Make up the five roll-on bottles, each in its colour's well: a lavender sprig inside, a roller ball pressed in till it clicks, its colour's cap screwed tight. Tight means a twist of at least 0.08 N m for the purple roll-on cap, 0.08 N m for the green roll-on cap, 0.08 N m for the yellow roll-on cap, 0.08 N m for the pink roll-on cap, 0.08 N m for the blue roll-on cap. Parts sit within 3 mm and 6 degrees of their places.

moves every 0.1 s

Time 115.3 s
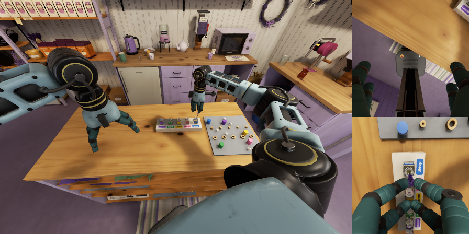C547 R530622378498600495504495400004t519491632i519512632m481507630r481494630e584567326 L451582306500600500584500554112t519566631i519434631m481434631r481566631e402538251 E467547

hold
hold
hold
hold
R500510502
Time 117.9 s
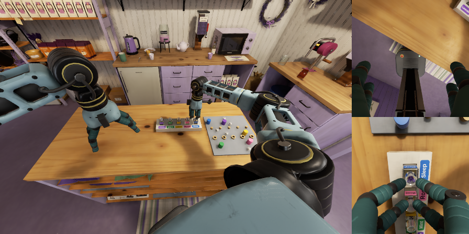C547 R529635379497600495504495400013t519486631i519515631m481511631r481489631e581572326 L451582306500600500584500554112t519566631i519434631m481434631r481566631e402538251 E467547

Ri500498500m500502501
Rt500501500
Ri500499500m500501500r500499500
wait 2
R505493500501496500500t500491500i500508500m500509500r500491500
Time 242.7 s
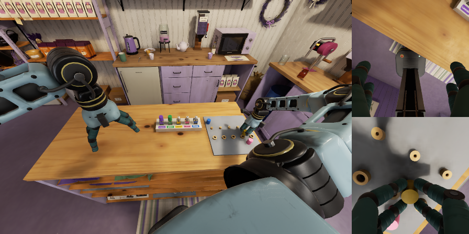C547 R611649359500600500584500554007t519489631i519512631m481513631r481487631e607547302 L451582306500600500584500554112t519566631i519434631m481434631r481566631e401538251 E467547

Rt500504500i500496500m500496500r500504500
Rt500504500i500496500m500496500r500504500
Rt500504500i500496500m500496500r500504500
Ri500495500m500496500r500504500
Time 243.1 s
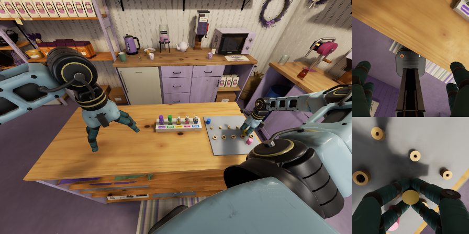C547 R611649359500600500584500554000t519493631i519508631m481509631r481492631e607547302 L451582306500600500584500554112t519566631i519434631m481434631r481566631e401538251 E467547

Ri500499500m500495500r500504500
Rt500503499i500495498m500495498r500504498
Rt500507496i500489494m500490494r500510494
Rt500510494i500484491m500485491r500515491
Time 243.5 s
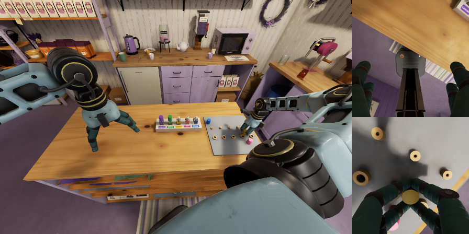C547 R611649359500600500584500554000t519494631i519508631m481507631r481493631e607547302 L451582306500600500584500554112t519566631i519434631m481434631r481566631e402538251 E467547

Rt500511495i500483491m500484492r500516492
Rm500485493r500515493
Ri500484492
hold
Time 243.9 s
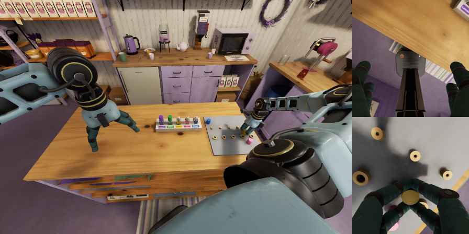C547 R611649359500600500584500554000t519496630i519507631m481505630r481494630e607547302 L451582306500600500584500554112t519566631i519434631m481434631r481566631e401538251 E467547

R501500502
R500492502500499500500
R497481503500496500500
R483472505500490500500
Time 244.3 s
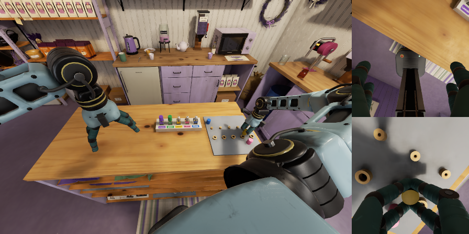C547 R610647359500600500584500555000t519496630i519507631m481505630r481494630e607545301 L451582306500600500584500554112t519566631i519434631m481434631r481566631e401538251 E467547

R466467507500484500500
R449468511500479500500
R439472513499476500500
R433477514499475500500
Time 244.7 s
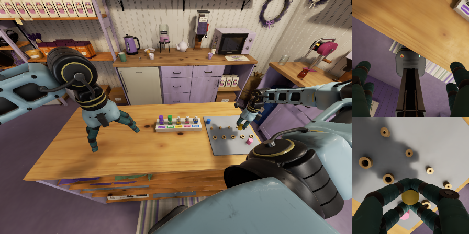C547 R597636362501600501571499570000t519496630i519507631m481505630r481494630e608541300 L451582306500600500584500554112t519566631i519434631m481434631r481566631e402538251 E467547

R430481514499475501500
R429484514500475501500
R428486514500475501500
R427488514500475501500
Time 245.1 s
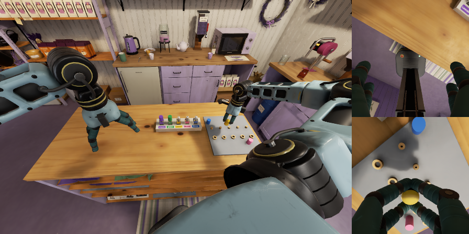C547 R575630365500600500550500587000t519496630i519507631m481505630r481494630e606546304 L451582306500600500584500554112t519566631i519434631m481434631r481566631e402538251 E467547

R427489515500475500500
R427490515500475500500
R427491515500475500500
R427492515500475501500e466538532
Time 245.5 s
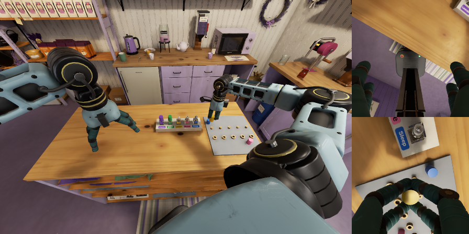C547 R555627369501600500528500596000t519496630i519507631m481505630r481494630e600559313 L451582306500600500584500554112t519566631i519434631m481434631r481566631e402538251 E467547

R427493515500475501500e459537532
R426493515501475501500e453531532
R426495514501475500500
R427497514501475500500
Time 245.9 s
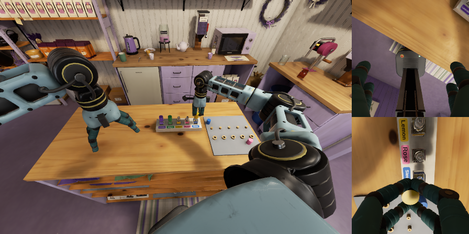C547 R529624373500600500497500600000t519496630i519507631m481505630r481494630e586571323 L451582306500600500584500554112t519566631i519434631m481434631r481566631e402538251 E467547

R430499513500475500500
R441502512500475500500
R454504509500476500500
R472505506501483500500
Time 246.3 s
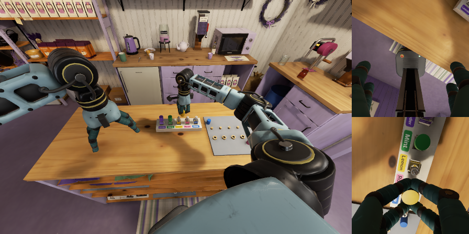C547 R512624376500600499474501597000t519496630i519507631m481505630r481494630e569575330 L451582306500600500584500554112t519566631i519434631m481434631r481566631e402538251 E467547

R486504504501490501500
hold
hold
hold
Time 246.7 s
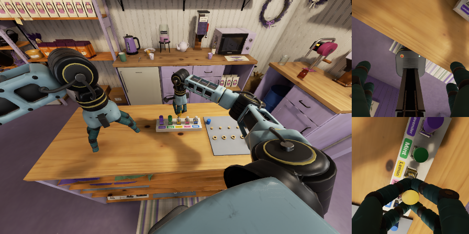C547 R506625377500600500463500593000t519496630i519507631m481505630r481494630e566576331 L451582306500600500584500554112t519566631i519434631m481434631r481566631e402538251 E467547

hold
R500506502500492500500
R500510502500485500500
R500515501500478500500
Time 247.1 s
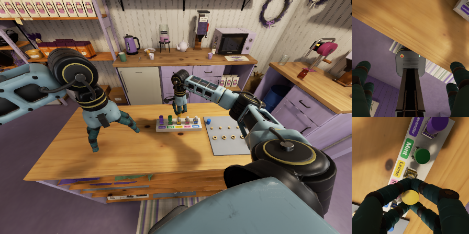C547 R506626377500600500454499589000t519496630i519507631m481505630r481494630e566576331 L451582306500600500584500554112t519566631i519434631m481434631r481566631e402538251 E467547

R500518501499476499500
R499520501499476499500
R499519502499479500500
R499518502500485500500
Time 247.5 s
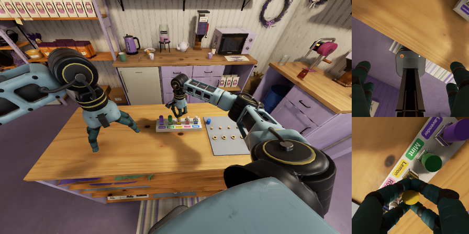C547 R506631377500600500434501575000t519496630i519507631m481505630r481494630e565577331 L451582306500600500584500554112t519566631i519434631m481434631r481566631e402538251 E467547

R500516502
R501512502
hold
hold
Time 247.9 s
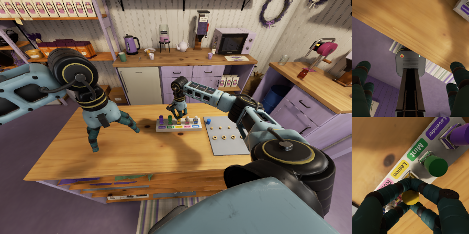C547 R506634377500600500430500572000t519496630i519507631m481505630r481494630e565578331 L451582306500600500584500554112t519566631i519434631m481434631r481566631e402538251 E467547

hold
hold
R500503502500523500500t499511495i500482491m500484492r500516492
R500503502500546500500t499511494i500481490m500483491r500517491
